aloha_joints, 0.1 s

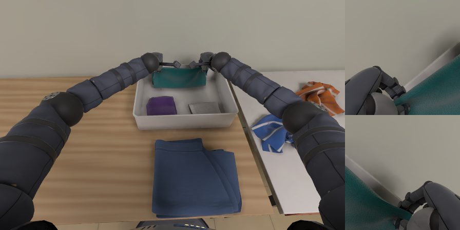R joints 66 24 -68 63 29 -43 44, 782 -153 930, 34 1 -94, 94 11 33, 1, tips 19 42 123, 23 59 126, 4 57 125, -13 51 122, -28 53 109. L joints 70 14 -76 60 22 -50 59, 776 66 933, 34 1 -94, -94 6 -34, 4, tips 15 -42 123, 20 -61 126, 4 -60 126, -13 -53 122, -27 -54 109. Torso joints 707. Base. Head 0 53. Camera 125 0 1410, 61 0 -80, 0 -100 0
[1.223, 0.247, -1.329, 1.052, 0.379, -0.878, 1.035, 0.04, 0.015, -0.042, 0.123, 0.020, -0.061, 0.126, 0.004, -0.060, 0.126, -0.013, -0.053, 0.122, -0.027, -0.054, 0.109, 1.152, 0.422, -1.187, 1.101, 0.498, -0.759, 0.769, 0.01, 0.019, 0.042, 0.123, 0.023, 0.059, 0.126, 0.004, 0.057, 0.125, -0.013, 0.051, 0.122, -0.028, 0.053, 0.109, 0.707, 0.000, 0.000, 0.000, -0.001, 0.920]

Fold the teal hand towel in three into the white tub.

[1.156, 0.297, -1.335, 1.179, 0.254, -0.910, 1.139, 0.00, 0.019, -0.068, 0.110, 0.020, -0.040, 0.118, 0.004, -0.050, 0.121, -0.013, -0.052, 0.122, -0.027, -0.054, 0.109, 1.068, 0.478, -1.172, 1.231, 0.364, -0.766, 0.874, 0.00, 0.019, 0.066, 0.110, 0.020, 0.040, 0.119, 0.005, 0.048, 0.121, -0.013, 0.051, 0.122, -0.028, 0.053, 0.109, 0.707, 0.000, 0.000, 0.000, -0.001, 0.922]
